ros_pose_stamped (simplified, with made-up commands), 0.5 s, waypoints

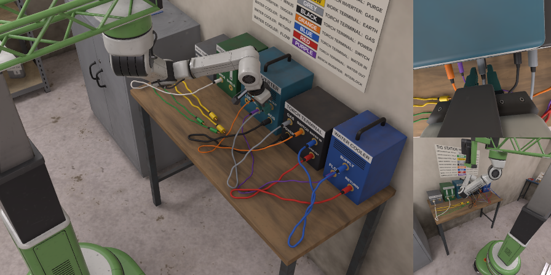R 810 -98 953, 39 -3 -92, -8 -100 0, 24. Base. Camera -205 -1037 2085, 45 58 -68, 78 -63 -2
pose: {position: {x: 0.8105, y: -0.0984, z: 0.9526}, orientation: {x: 0.979, y: -0.037, z: 0.198, w: 0.009}}
gripper: {position: 0.0241}
base: {forward: 0.0000, left: 0.0000, turn_left: 0.000}

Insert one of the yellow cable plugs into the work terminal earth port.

pose: {position: {x: 0.7866, y: -0.0896, z: 0.9762}, orientation: {x: 0.978, y: -0.059, z: 0.198, w: 0.013}}
gripper: {position: 0.0285}
base: {forward: 0.0001, left: 0.0000, turn_left: 0.000}
